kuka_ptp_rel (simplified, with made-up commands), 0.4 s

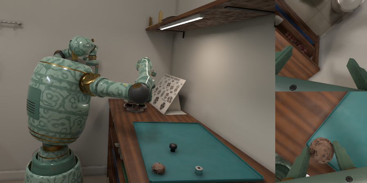R joints 141 92 -97 133 -121 122 -13, 396 -376 174, 24 4 -97, 23 -97 1, 46. L joints 143 57 -98 114 164 -129 105, 445 262 241, 0 0 -100, 0 100 0, 110. Torso joints 182. Base. Camera -511 -1144 450, 72 67 -19, 69 -72 6

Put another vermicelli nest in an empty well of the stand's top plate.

R: PTP_REL {A1 -0.84, A2 -19.41, A3 -2.37, A4 -2.73, A5 7.42, A6 -11.67, A7 20.60}
R: GRIP(42.7)
L: PTP_REL {A1 -0.33, A2 -0.03, A3 0.02, A4 0.01, A5 -0.31, A6 0.19, A7 -0.12}
SET_torso({t1 1.3})
